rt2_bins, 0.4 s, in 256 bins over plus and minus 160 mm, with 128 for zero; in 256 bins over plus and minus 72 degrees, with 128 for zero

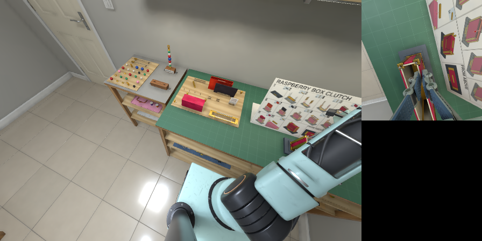R 495 -386 129, -2 0 -100, 100 1 -2, 6. Base. Camera -18 163 720, 48 21 -85, 40 -91 0

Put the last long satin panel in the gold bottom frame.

0 128 128 127 128 128 128 225 128 128 128
